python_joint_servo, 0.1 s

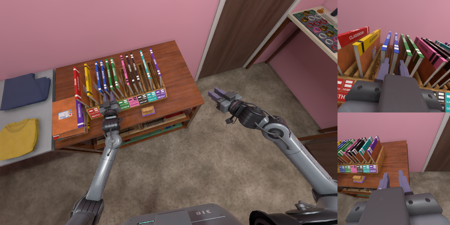R joints -16 55 3 131 -25 -28 61, 497 -274 257, 84 33 -43, 37 -93 0, 28. L joints -1 16 -18 97 27 -16 13, 617 292 157, 98 17 -14, 18 -98 0, 28. Torso joints 463. Base. Camera 216 -8 790, 36 -5 -93, -14 -99 0
right.servo_j([-0.287, 0.951, 0.046, 2.283, -0.442, -0.489, 1.070])
right.gripper.move(0.028)
left.servo_j([-0.009, 0.288, -0.316, 1.698, 0.463, -0.288, 0.231])
left.gripper.move(0.028)
torso.move(0.463)
base.move(0.000, 0.000, 0.000)

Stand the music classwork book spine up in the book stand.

right.servo_j([-0.285, 0.949, 0.043, 2.284, -0.441, -0.491, 1.068])
left.servo_j([-0.070, 0.326, -0.318, 1.790, 0.481, -0.333, 0.173])
